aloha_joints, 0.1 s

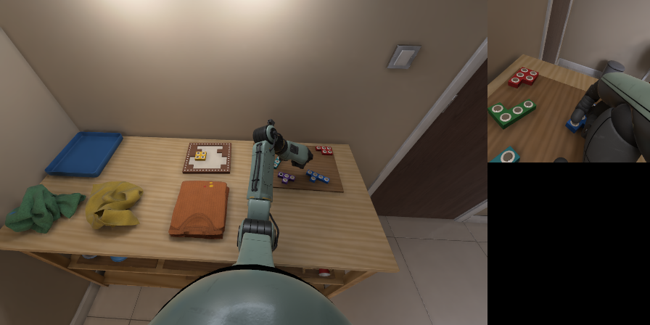R joints 3 34 78 -42 -94 89, 746 -173 77, 32 -10 -94, -10 -99 7, 35, tips 21 19 135, 21 93 137, 8 52 89, -13 48 79. Torso joints 587. Base. Camera 108 6 765, 66 5 -75, 8 -100 0
[0.047, 0.593, 1.364, -0.728, -1.636, 1.558, 0.30, 0.021, 0.019, 0.135, 0.021, 0.093, 0.137, 0.008, 0.052, 0.089, -0.013, 0.048, 0.079, 0.587, 0.000, 0.000, 0.000]

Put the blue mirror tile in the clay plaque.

[0.112, 0.707, 1.180, -0.700, -1.773, 1.564, 0.30, 0.021, 0.019, 0.135, 0.021, 0.094, 0.137, 0.008, 0.052, 0.089, -0.013, 0.048, 0.079, 0.587, 0.000, 0.000, 0.000]
